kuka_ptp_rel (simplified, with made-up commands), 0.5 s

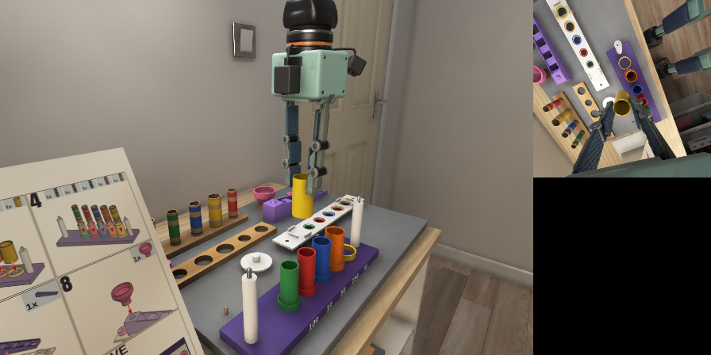R joints -23 15 -20 113 7 53 -81, 451 41 196, 1 1 -100, -99 16 -1, 33. Torso joints 341. Base. Camera 193 414 345, 64 -70 -32, -74 -67 -1

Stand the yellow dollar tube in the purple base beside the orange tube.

PTP_REL {A1 6.28, A2 -0.41, A3 -3.05, A4 10.32, A5 1.64, A6 -9.51, A7 -2.48}
GRIP(31.3)
